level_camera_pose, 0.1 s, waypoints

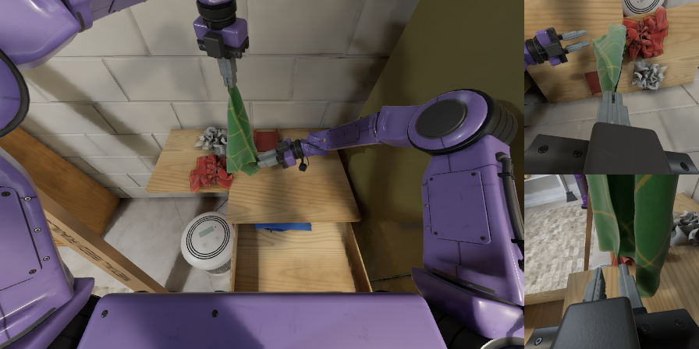R -1 502 423, -90 44 0, 0 0 100, 22. L -80 219 452, 0 99 17, -94 -6 33, 2. Base. Head 0 54. Camera 1529, 0 81 58, 100 0 0
R500626356410544500500500600022 L480555363500599517406494533002 B500500500 E500500

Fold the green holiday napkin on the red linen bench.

R496627357410544500500500600022 L480555363500599517406494533000 E500499
